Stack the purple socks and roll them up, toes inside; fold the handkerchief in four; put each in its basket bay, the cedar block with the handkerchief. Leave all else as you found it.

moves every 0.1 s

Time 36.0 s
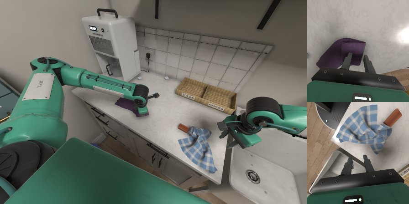C546 R581619298500600500472500596035e654547243 L481640355493597525525526407038e397558344 E522546

L500516501
L500510500500501500497
L500505499
L500502498500500500485
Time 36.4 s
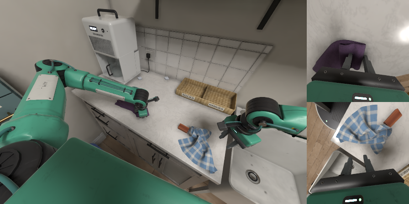C546 R581619298500600500472500596035e654547243 L481645355494597525522526406035e397560344 E522546

L500502498
L500503497500500500490
L500503497500500500490
L500504497499500500495
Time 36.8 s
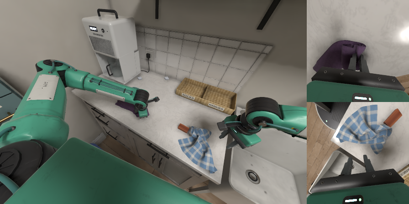C546 R581619298500600500472500596035e654547244 L481645355494596526522527406011e398561345 E522546

L499504498499500500495
hold
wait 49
L499502499498499499500
L498498499495497498500
